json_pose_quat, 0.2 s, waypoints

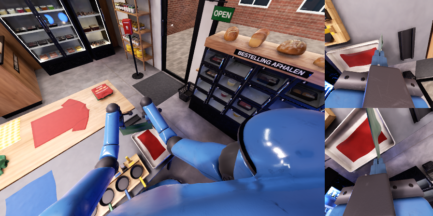R 582 -104 202, -1 0 -100, 100 -9 -1, 2. L 600 98 203, -1 0 -100, 100 -9 -1, 2. Base. Camera 104 -31 938, 60 -23 -77, -36 -93 0
{"right": {"position": [0.582, -0.104, 0.202], "rotation": [0.003, -0.738, -0.675, 0.001], "gripper": 0.002}, "left": {"position": [0.600, 0.098, 0.203], "rotation": [0.002, -0.738, -0.675, 0.004], "gripper": 0.002}, "base": [0.000, 0.000, 0.000]}

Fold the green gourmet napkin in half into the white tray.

{"right": {"position": [0.581, -0.102, 0.203], "rotation": [0.001, -0.738, -0.675, 0.002], "gripper": 0.000}, "left": {"position": [0.599, 0.100, 0.203], "rotation": [0.001, -0.738, -0.674, 0.004], "gripper": 0.000}, "base": [0.005, -0.031, -0.029]}
